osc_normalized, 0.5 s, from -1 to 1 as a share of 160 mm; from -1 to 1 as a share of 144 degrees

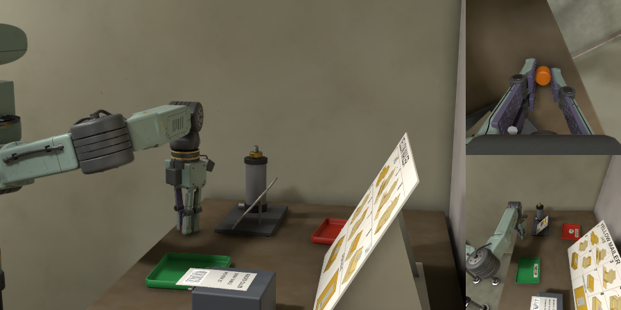R 559 244 842, -1 0 -100, -92 39 1, 18. Base. Camera 1170 -1225 1313, -32 93 -19, 95 32 0

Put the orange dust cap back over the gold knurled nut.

[0.125, 0.227, 0.417, 0.000, 0.000, 0.000, 0.84, 0.000, 0.000, 0.000]
